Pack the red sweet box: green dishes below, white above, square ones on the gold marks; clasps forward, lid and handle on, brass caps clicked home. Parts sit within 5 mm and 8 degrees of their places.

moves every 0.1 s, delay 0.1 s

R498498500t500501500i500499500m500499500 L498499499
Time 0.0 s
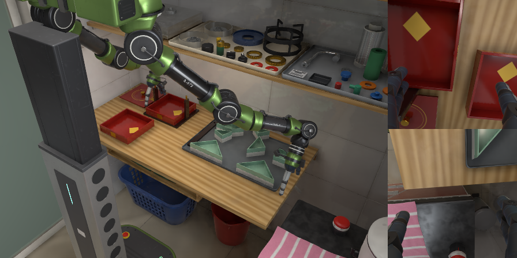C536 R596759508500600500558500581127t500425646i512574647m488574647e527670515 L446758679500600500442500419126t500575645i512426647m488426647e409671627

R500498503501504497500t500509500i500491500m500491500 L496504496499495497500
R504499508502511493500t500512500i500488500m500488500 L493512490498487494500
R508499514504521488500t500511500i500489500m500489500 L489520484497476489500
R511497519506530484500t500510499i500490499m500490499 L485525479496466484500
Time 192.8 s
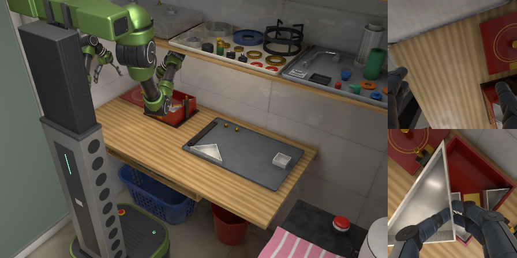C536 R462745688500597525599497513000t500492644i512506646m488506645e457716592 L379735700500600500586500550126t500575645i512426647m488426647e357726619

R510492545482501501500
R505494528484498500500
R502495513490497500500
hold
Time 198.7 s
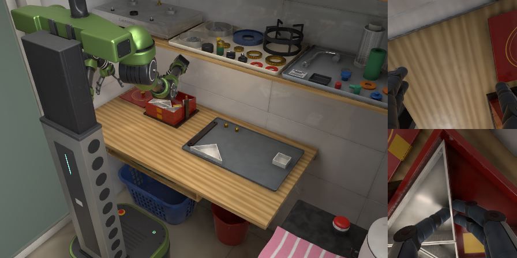C536 R465773704498600502599502513003t500489645i512509647m488509646e463712622 L379754700500600500586500550126t500575645i512426647m488426647e357745619

Rt500495500i500506500m500506501
hold
Ri500502500
R500497499
R500485499
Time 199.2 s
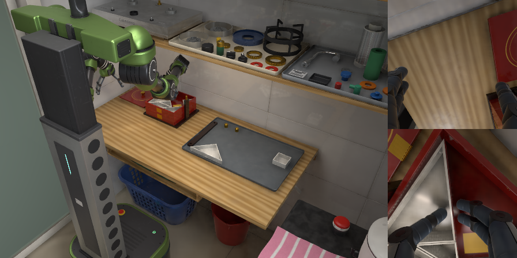C536 R465773704498600502599502513015t500483645i512515647m488515647e463712621 L379754700500600500586500550126t500575645i512426647m488426647e357745619

R503473498501501500500t500500501
R518465491504505499500
R537465482507510498500
R556473472509514498500
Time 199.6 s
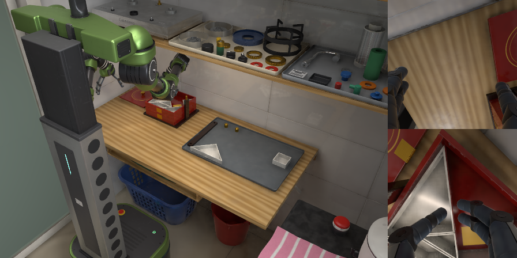C536 R466767704498600503599502512016t500483646i512516647m488515647e464713620 L379754700500600500586500550126t500575645i512426647m488426647e357745619

R568483464511517498500
R574490459511517497500
R575493457510517496500
R575494455508517496500
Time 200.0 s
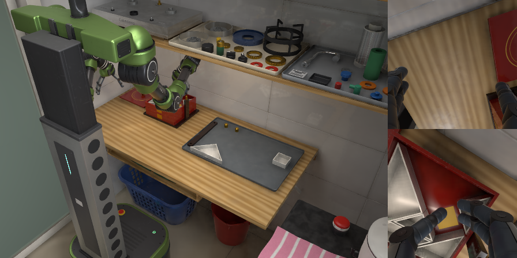C536 R485760695502599514600499495016t500483646i512516647m488515647e470723608 L379754700500600500586500550126t500575645i512426647m488426647e357745619

R574494454507516495500
R573494453506516495500
R573495452506515494500
R572495451505514494500
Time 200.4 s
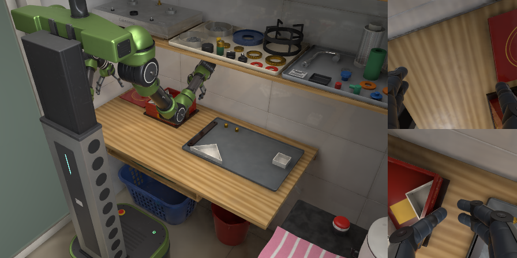C536 R509758680510597522597495477016t500483646i512516647m488515647e475729595 L379754700500600500586500550126t500575645i512426647m488426647e357745619

R571496450504514494500
R570498449503513494500
R568500447502513494500
R567503445501512494500
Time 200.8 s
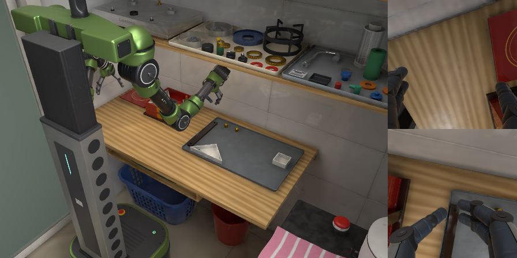C536 R531757665519595525592491462016t500483646i512516647m488515647e480732586 L379754700500600500586500550126t500575645i512426647m488426647e357745619

R565505443499511494500
R563509441498510495500
R561512440497509495500
R559514438496509496500
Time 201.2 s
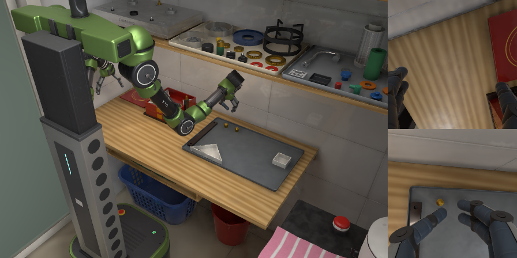C536 R550758649527594522587486452016t500483646i512516647m488515647e485732579 L379754700500600500586500550126t500575645i512426647m488426647e357745619

R557515437495508497500
R555515436495508498500
R554516434494507499500
R552517433494506500500
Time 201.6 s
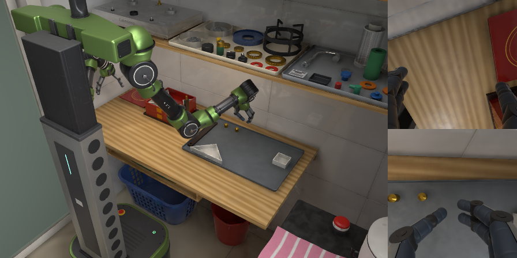C536 R571764626532593515581481444016t500483646i512516647m488515647e491731573 L379754700500600500586500550126t500575645i512426647m488426647e357745619

R550517432494505501500
R547517431494505503500
R544517432494504505500
R539516437495503506500
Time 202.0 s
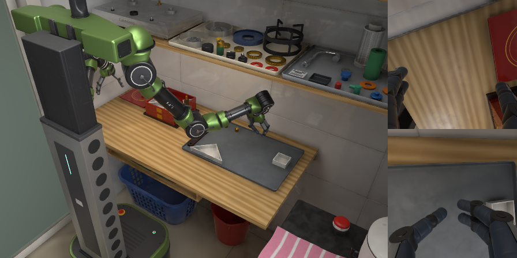C536 R585769607532594508578479441016t500483646i512516647m488515647e501726567 L379754700500600500586500550126t500575645i512426647m488426647e357745619

R534514444496502506500
R529510455497502505500
R524507466 L499500500
R516503479
